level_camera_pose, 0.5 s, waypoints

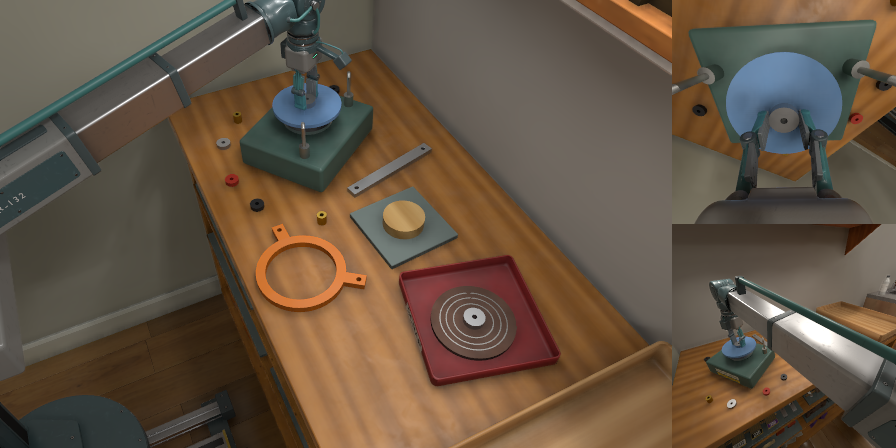R -71 769 1056, 0 100 1, -47 0 -88, 38. Base. Camera 916, -1 75 66, 100 1 0
R482692514500600501453500412038 B500500500

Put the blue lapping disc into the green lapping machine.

R482694514500600501453500412028
